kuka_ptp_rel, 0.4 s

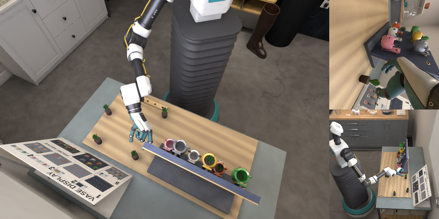R joints 1 39 93 43 -34 -67, 525 -473 113, 59 -49 -64, 65 76 0, 51, tips 15 14 124, 24 80 125, 6 80 126, -10 40 66, -22 40 60. Torso joints 443. Base. Camera 843 -423 914, -49 11 -86, 23 97 -1

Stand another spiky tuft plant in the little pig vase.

PTP_REL {A1 7.16, A2 -2.76, A3 -11.34, A4 7.42, A5 0.80, A6 -12.56}
GRIP(34.9)
SET_thumb({thumb_x 0.1, thumb_y 5.5, thumb_z 0.1})
SET_index({index_x 0.0, index_y -6.9, index_z 0.0})
SET_middle({middle_x 0.0, middle_y -8.0, middle_z 0.0})
